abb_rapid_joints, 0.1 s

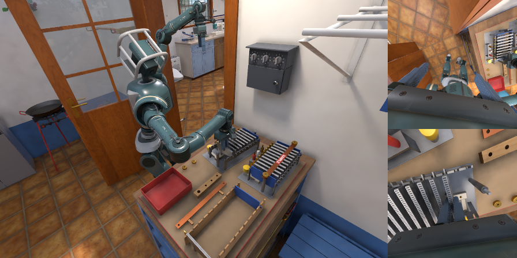R joints 71 70 -69 111 -95 95 -76, 411 -336 1007, -1 0 -100, -90 -44 1, 8. L joints 160 9 -135 55 -23 115 -148, 395 131 1448, 0 0 -100, 0 -100 0, 110. Torso joints 451. Base. Camera 193 -1086 1683, 7 82 -57, 99 -14 -9
T_ROB_R: MoveAbsJ [71.0,69.5,-69.4,110.9,-94.7,95.4,-75.9], vmax, fine, tool0;
T_ROB_R: g_MoveTo 8.0;
T_ROB_L: MoveAbsJ [160.1,9.2,-134.8,54.7,-22.6,115.3,-147.9], vmax, fine, tool0;
T_ROB_L: g_MoveTo 110.0;
Set_torso [450.8];
Set_base [0.0,0.0,0.0];

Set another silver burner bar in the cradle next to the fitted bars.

T_ROB_R: MoveAbsJ [71.0,69.4,-69.5,111.2,-95.2,95.4,-75.5], vmax, fine, tool0;
T_ROB_R: g_MoveTo 23.0;
Set_base [-0.2,0.0,0.0];
